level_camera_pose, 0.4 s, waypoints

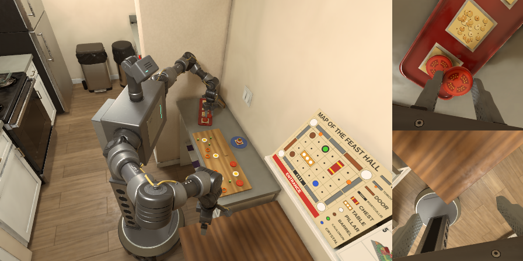R 84 956 448, 0 100 0, -19 0 -98, 110. L 156 1157 1401, 1 100 0, 93 0 38, 43. Base. Camera 1217, 3 69 72, 100 -4 0
R521739362500600500481500402110 L539789600501600500593500538043 B500500500

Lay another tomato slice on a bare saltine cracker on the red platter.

L536790625500600500592500539042
